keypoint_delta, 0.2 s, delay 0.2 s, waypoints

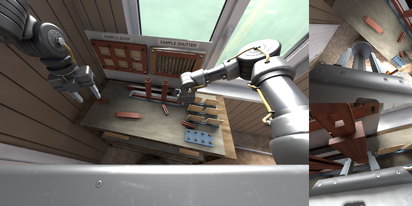R 196 555 486, 15 70 70, 98 0 -21, 40. L -259 318 256, 0 100 0, 96 0 29, 56. Base. Head 0 54. Camera 707, 0 81 58, 100 0 0

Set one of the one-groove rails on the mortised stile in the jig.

R500518499509501498489501502 L500500500 B500500500 E500500
